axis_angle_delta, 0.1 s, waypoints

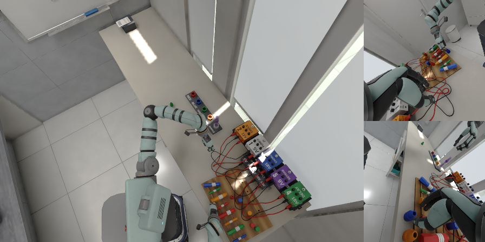R 423 -29 62, 0 0 -100, 27 96 0, 27, tips 13 20 104, 18 59 105, 3 59 105. L 458 300 221, 0 0 -100, -50 87 0, 20, tips 12 -23 104, 18 -55 105, 3 -56 105. Base. Camera 358 -124 1509, -1 43 -90, 99 -14 -8

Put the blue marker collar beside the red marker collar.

right position: -0.3 0.1 -2.5; rotation: -0.04 1.00 -0.05 0.5; gripper: 2.6; thumb: 0.0 0.1 0.0; index: 0.0 -0.1 0.0; middle: 0.0 -0.1 0.0
left rotation: -0.08 -0.29 -0.95 0.5; gripper: 2.1; thumb: 0.0 0.1 0.0; index: 0.0 0.0 0.0; middle: 0.0 -0.1 0.0
base: 0.0 0.0 0.0
